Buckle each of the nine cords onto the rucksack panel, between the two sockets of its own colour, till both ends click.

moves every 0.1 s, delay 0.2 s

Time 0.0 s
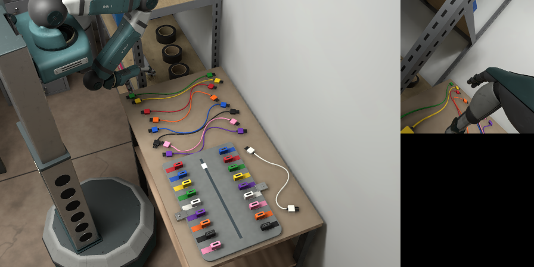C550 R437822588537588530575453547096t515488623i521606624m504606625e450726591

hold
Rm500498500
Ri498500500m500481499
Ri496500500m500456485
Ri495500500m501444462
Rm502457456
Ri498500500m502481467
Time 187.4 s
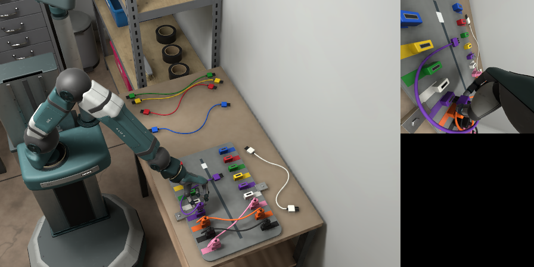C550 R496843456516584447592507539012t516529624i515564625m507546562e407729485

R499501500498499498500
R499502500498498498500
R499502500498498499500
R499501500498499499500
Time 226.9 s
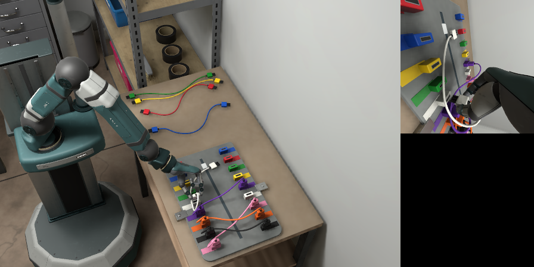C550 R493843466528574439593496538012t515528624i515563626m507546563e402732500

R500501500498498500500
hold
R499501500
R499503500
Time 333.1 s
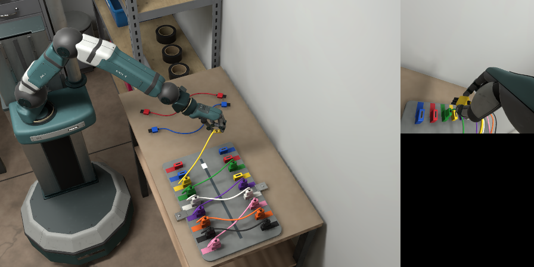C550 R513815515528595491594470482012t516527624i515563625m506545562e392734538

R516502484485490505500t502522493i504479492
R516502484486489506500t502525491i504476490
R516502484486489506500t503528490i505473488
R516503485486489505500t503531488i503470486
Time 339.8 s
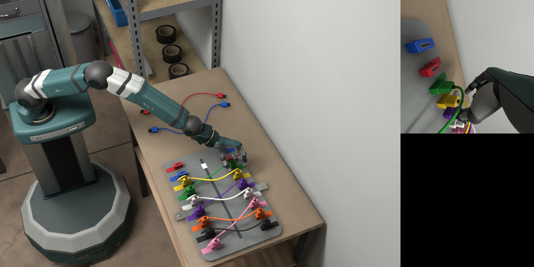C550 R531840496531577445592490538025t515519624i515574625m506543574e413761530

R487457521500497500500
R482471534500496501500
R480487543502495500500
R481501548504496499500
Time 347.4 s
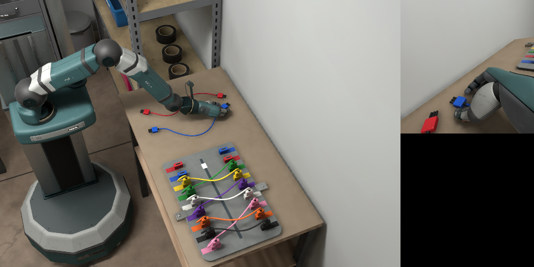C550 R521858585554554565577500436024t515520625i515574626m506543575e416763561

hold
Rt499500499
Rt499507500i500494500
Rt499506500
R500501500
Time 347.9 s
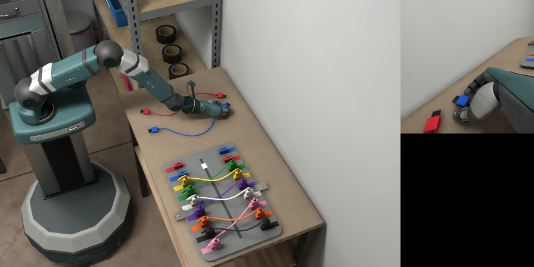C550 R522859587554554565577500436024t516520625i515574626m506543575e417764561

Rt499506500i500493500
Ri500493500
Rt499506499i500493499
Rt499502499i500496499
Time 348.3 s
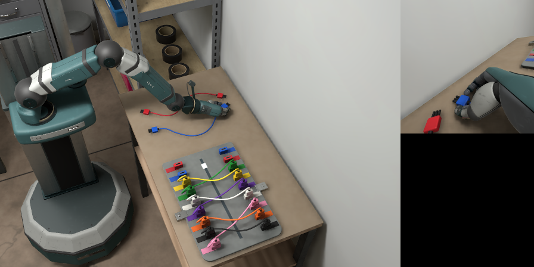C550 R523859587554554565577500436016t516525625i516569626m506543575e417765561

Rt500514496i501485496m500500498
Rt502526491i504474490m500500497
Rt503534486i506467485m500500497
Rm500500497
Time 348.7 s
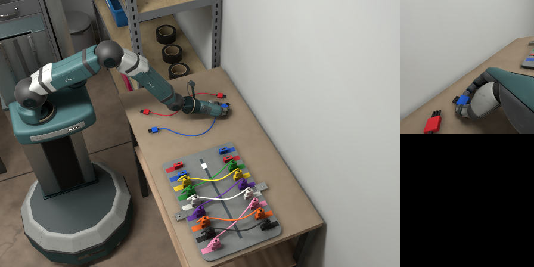C550 R523859587554554565577500436012t516528625i516565626m506543574e417765561

Ri505468485m500500497
Rt503533486m500500497
Rm500500497
hold
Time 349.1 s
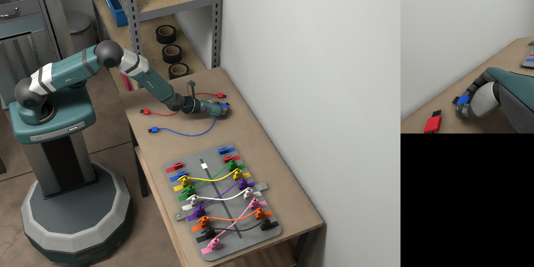C550 R523859587554554565577500436010t516529624i515564625m506544570e417765561

R500499499m500500497
R497491498
R494479497t503530488i505470486m500500497
R491465496499500501500t502523492i504477491m500500497
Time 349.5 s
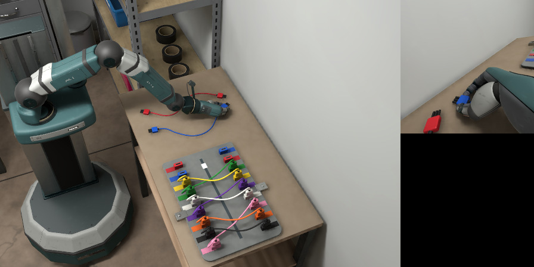C550 R522859587553554565577500436009t516530624i516564626m506544567e417764561

R489456495t501515496i502484495
R486451494499500501500m500501498
R483449493499500501500t502519494i501480493
R480449492499500501500t503523492i503478491
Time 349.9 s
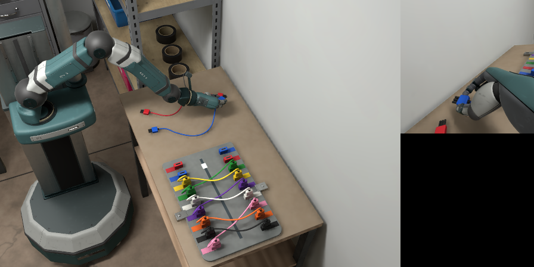C550 R518843585553555564577500436010t515529624i516564626m507544563e410753560

R478450491499500501500t503526491i504475490
R476452490499501501500t503529489i505472488
R474452489498501501500t504532487i506469486
R473454489t504534486i506468485
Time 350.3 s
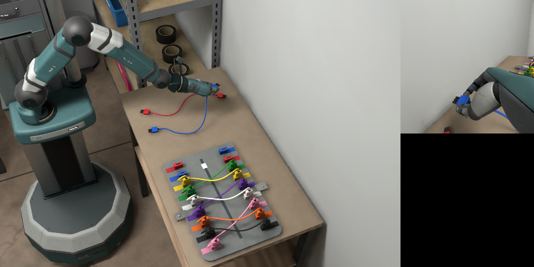C550 R509821580553557563576500435011t516529624i515564625m507545563e396736557

R472454488498501502500t504533486
R472454488
R472454489499501502500
R472454489499501502500
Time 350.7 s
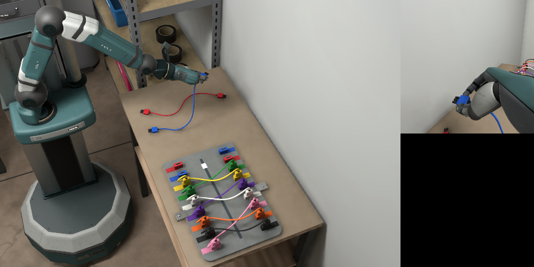C550 R497801575553559561575500434010t516529624i516564625m507545563e377724554

R473454488498501501500
R473453487498501501500
R473454488499501502500
R473454489499501502500
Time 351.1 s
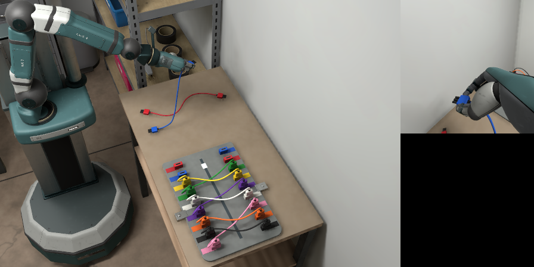C550 R485782570553561558574500433010t516530624i516564625m507545563e357717551

R476454489499501501500
R488458490499501501500
R505463494499501501500
R528473500499500501500t504530488i505470487
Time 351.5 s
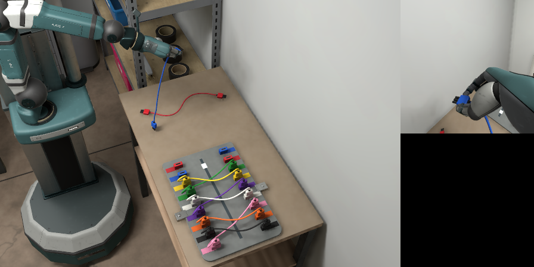C550 R474762565553563556573500431010t516530624i516564625m507545563e339715550

R545484504t503523492i503477491m500501499
R550490505500499500500t503522493i503478492
R545491505t503525491i504475490
R534492503t503529489i505472488m500500501
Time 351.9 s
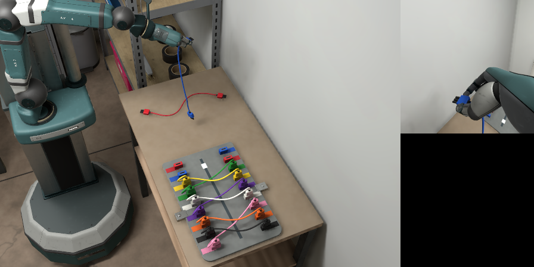C550 R488752565552565556573501432011t516529624i515564625m507545562e347716550

R524495502t503532487i506469486
R512497501t504533486i507468485
R504499500
Rt503530488i505470487
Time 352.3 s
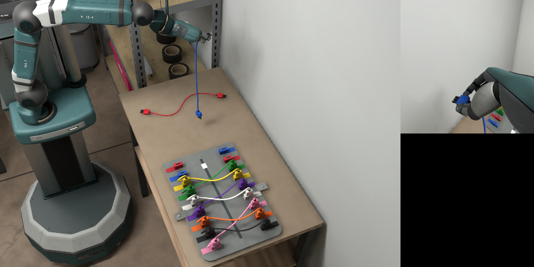C550 R501749566552565556573501432010t516529624i516564625m507545563e362718551

Rt502523492i504477491m500500499
Rt501515495i502484495
Ri502484495
hold
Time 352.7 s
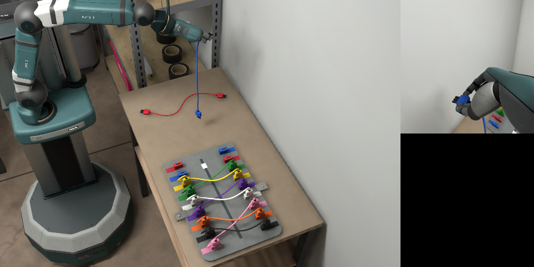C550 R502749566552564556573500432011t516529624i515564625m507545562e363718551

R499500499m500500501
hold
hold
hold
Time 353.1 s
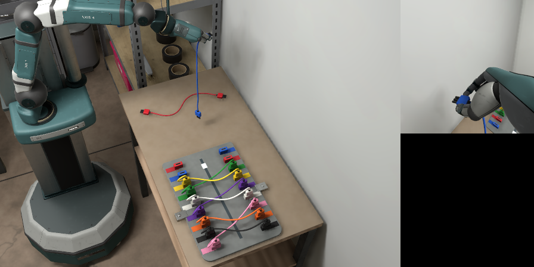C550 R501749566552564556573500432011t516529624i515564626m507545562e363718551

hold
B503500500
B513500500
B527500500
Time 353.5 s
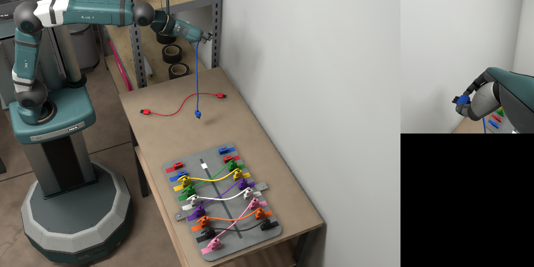C550 R501749566552564556573500432011t516529624i515564626m507545563e363718551

R501500497 B536500500
B534500500
B520500500
hold
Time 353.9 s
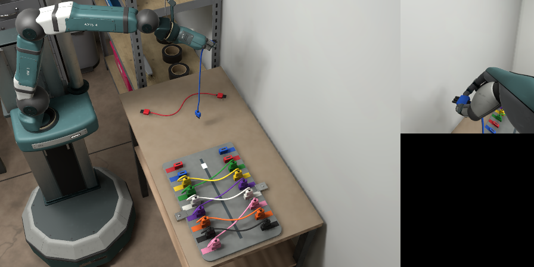C550 R506749554552564556573500432011t516529624i515564626m507545563e367718542

R498499503
hold
hold
hold
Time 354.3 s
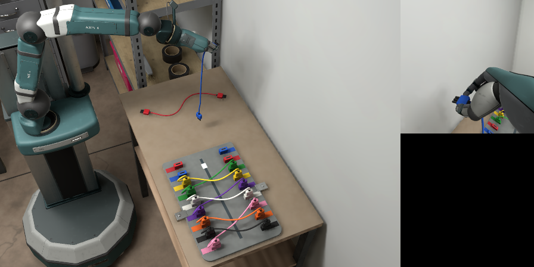C550 R507748553552564556573500432011t516529624i515564626m507545563e369718537

hold
hold
hold
R499515500
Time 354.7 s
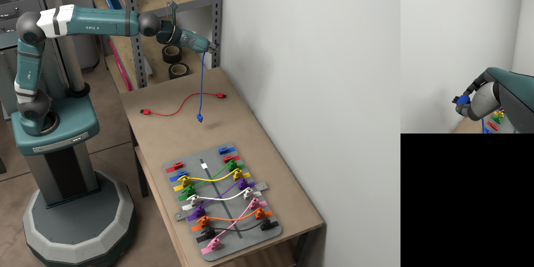C550 R507749552552564556573500432011t516529624i515564626m507545563e368718537

R499530501
R500536502
R500536502
R499532501
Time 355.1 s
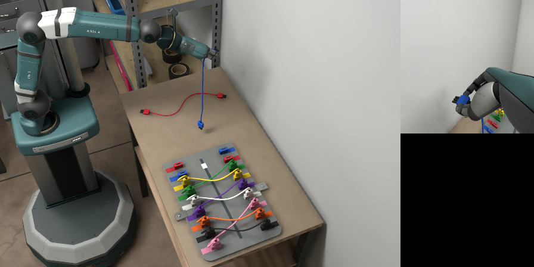C550 R507757552552564556573500432011t516529624i515564626m507545563e369718537

R497527500
R490518496
R480510492499501501500
R468507486498501501500
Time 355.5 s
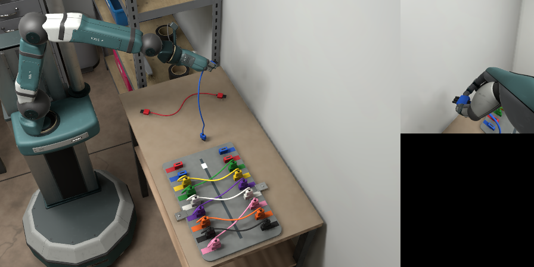C550 R506770553552564556573500432011t516529624i515564626m507545563e370719537

R459509482498502502500
R454511480498503502500t501517495i503482494
R452512479497503503500t501521494i503479492
R452514479495502504500t502524492i504476490
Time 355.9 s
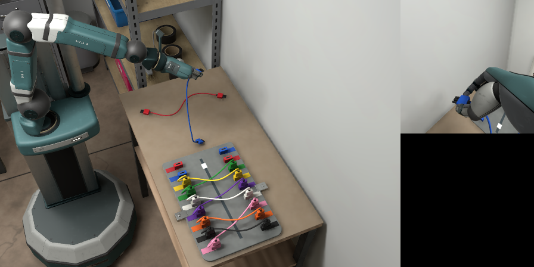C550 R491774546552566554572500430011t516529624i516564626m507545563e359716536

R454517478493500506500t502527491i504473489
R460520479490498509500t503530488i505470487
R465523481487495511500t504533486i503468484
R473523484487493512500
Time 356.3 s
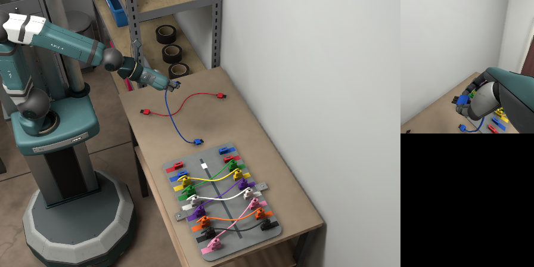C550 R471781537549573547571498429011t515529624i520563626m507545563e342715536

R480523487487491512500t507533487
R486524490487489510500t507530489i504470487
R490524494487488509500t506523492i503477491m500500499
R493524497488487508500t504516495i501485495
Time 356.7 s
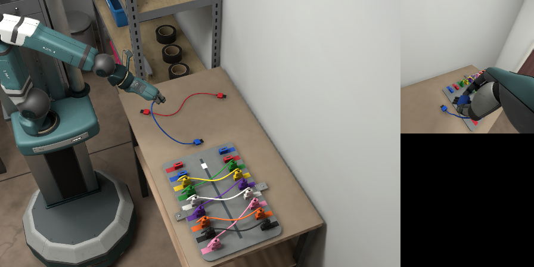C550 R459792531531588536579498438010t514529624i516563625m507545563e337716537

R495525499488487506500
R497525500488486505500
R498525502489485504500t501516496m500500501
R500525504489485504500
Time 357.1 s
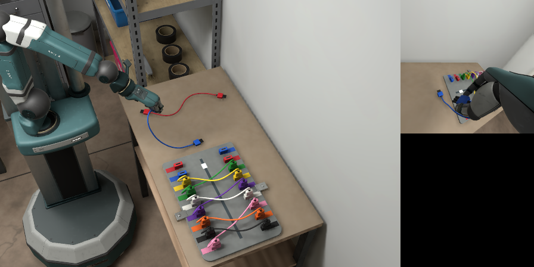C550 R456803529515596523589496455011t517529624i515564625m507545562e341715537

R500525504489485503500
R500525503489485503500
R500524502489485503500
R502523500489486503500
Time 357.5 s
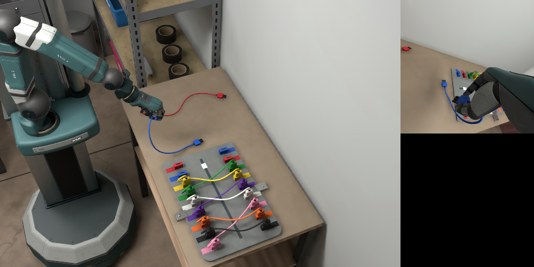C550 R455814530506599509597496477011t518529625i515564625m507545562e349715536

R505522497489486502500
R509521492488486501500
R512518486487486500500t500516495
R517514478486487499500t500519494i504480494
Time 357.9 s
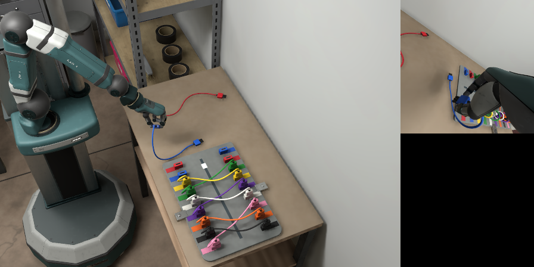C550 R457824529502600493600498500011t518529625i515564625m507545563e357716535

R521511471486488498500t500523493i504477492
R523509468485489498500t501525491i505474490
R524508466485489498500t502529489i504471487
R525509466485489498500t504531487i502468485
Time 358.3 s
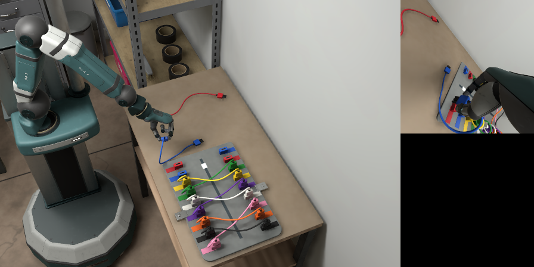C550 R465830518506596473598499519011t516529625i516564626m507545563e369718533

R524511467485489499500t509532487i495468484
R521517470486490499500t512532487i501468484
R516522476489493499500t511533486
R509522486494496499500
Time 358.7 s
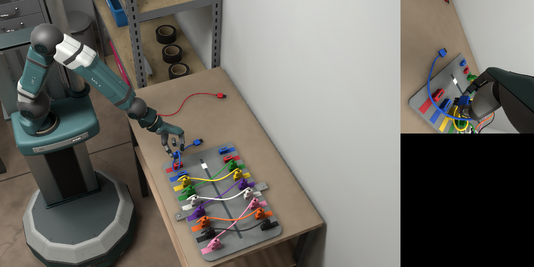C550 R476834503514588454594504535010t513529624i516563625m507545563e380723528

R502518495t504534485i506469485
R499510499t500531487i505472487
R499504500t498523492i504478492m500500499
Rt497515495i502485495
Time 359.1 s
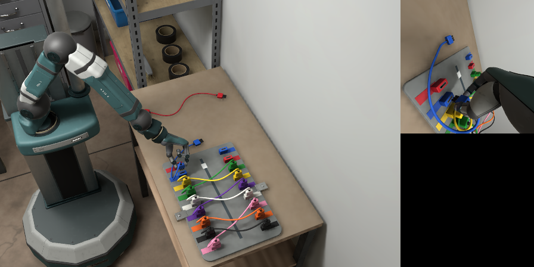C550 R479843498517584448592506539010t521529624i515563625m507545563e389728525

hold
hold
Rt499515496m500500501
hold
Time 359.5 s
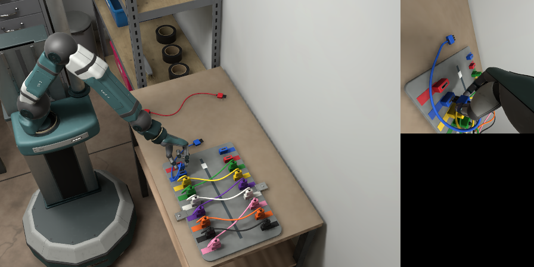C550 R479843498517584448592506539011t518529624i515564626m507545562e390728525

R500499501
hold
hold
hold
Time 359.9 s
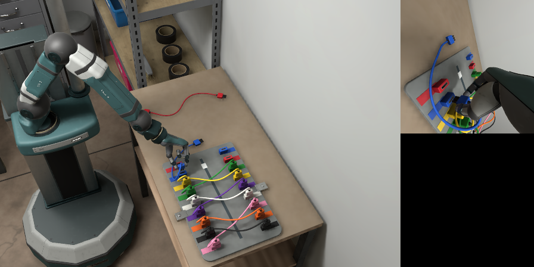C550 R479843498517584448592506539011t517529624i515564625m507545563e390728525

R500501500499499500500
R500501500498498499500
R500501500498498499500
R499501499498498499500
R499502499497498499500
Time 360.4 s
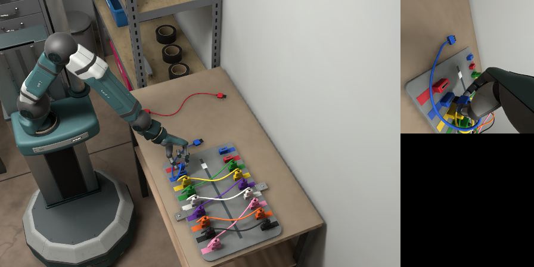C550 R479844498519583447591506541011t517529624i515564625m507545563e390728525

R499502500497498499500
R500501500498498499500
R500501500498499499500
R500502500
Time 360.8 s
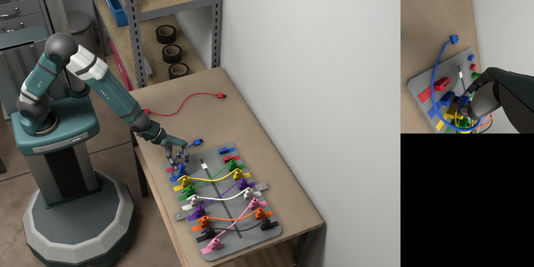C550 R479844498521581445590506543011t517529624i515564625m507545563e390729525

R500502500
R500503500500500500500
R500503500
R500503500
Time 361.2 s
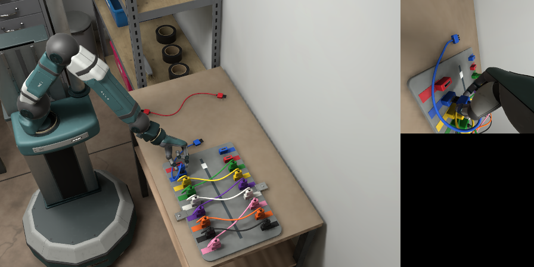C550 R479845498522580444590506544011t517529624i515564625m507545563e391729525

R500503500t499516496i503484495
R499503500500500499500
R499503500500500498500
R500504500500501498500
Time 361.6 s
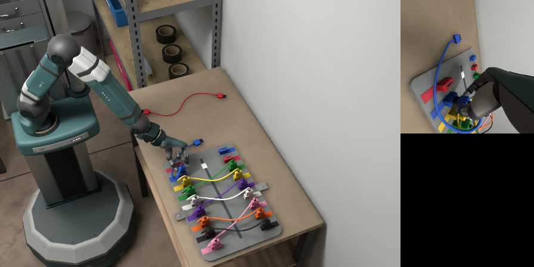C550 R479846498523580444590506544011t516529625i515564626m507545563e392730524

R500505500t502518495i503482494
Rt502521493i503479492
R499504500500500500500t504524492i504476491
Rt504527490i504473489
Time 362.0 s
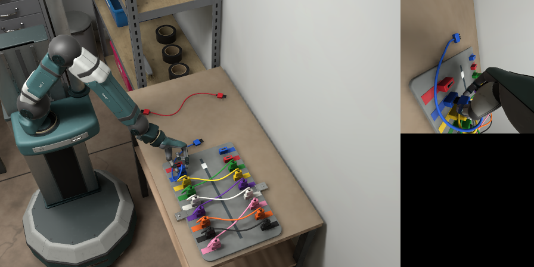C550 R479847498524579444590503544011t514529624i516564626m507545563e393730524

Rt504530488i505470487
Rt503532486i503467484
Rt503532487
hold
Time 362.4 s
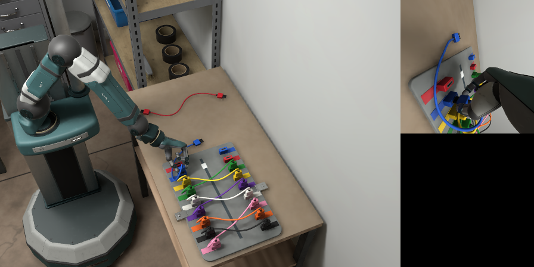C550 R479847497525579444590503543010t516530624i517564626m507545563e393730524

Rt505532487
hold
R499506500500500499500
R499508500500500498500
R499510500500500498500
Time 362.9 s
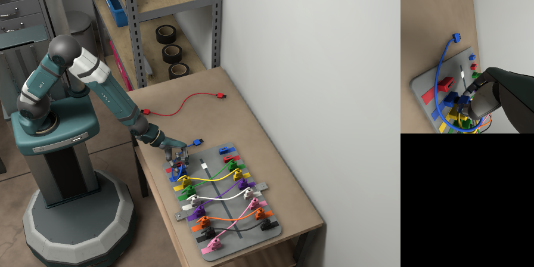C550 R479847498525579444590503543010t515530624i516564625m507545563e393730524

R500511500500501498500
R500511500
R500513500500501499500
R500514500500501499500t505532486
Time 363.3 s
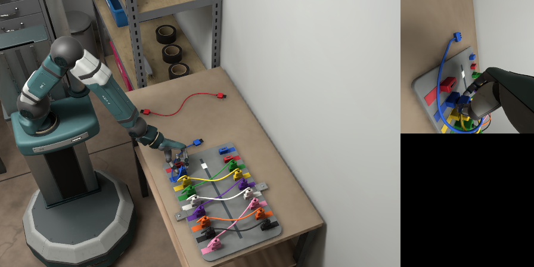C550 R479849497528578443590499543010t515530624i516564625m507545563e394731524

R500515500500501499500
R500516500t505531487i506468485
R501516500501500500500
hold
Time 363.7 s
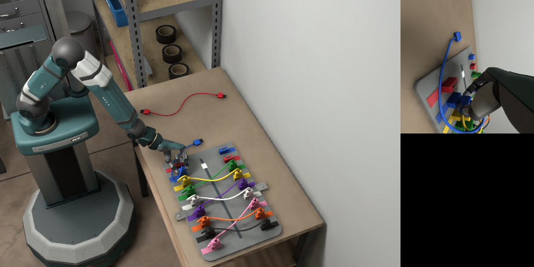C550 R479850498530577443591496542009t513531623i515565625m507545563e396732523

hold
R501507500t505525491i505472489
R501503500t502510497i502489497
R501502501t500499500i500501500
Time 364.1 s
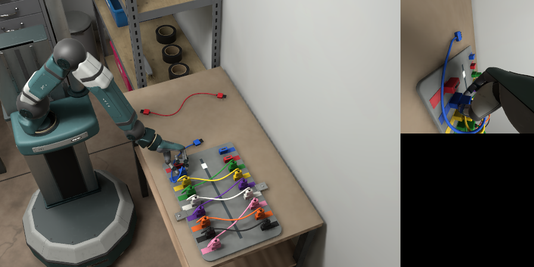C550 R479851498531576443591494541009t512531623i515565625m507545563e397733523

R501502501t499497500i499503500
R501500501t499495500i500504500
R501498501t501490501i500508500m500499505
R498490505500499500500t502489501m500499506
